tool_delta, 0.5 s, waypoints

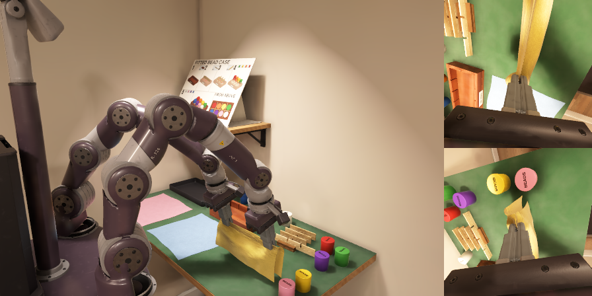R 130 479 824, 20 96 17, -74 27 -62, 2. L 15 478 961, 22 96 18, -74 28 -61, 2. Base. Camera 613, 0 24 97, 100 0 0

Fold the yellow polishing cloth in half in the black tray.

R444481469518500500498 L443482471517500500498
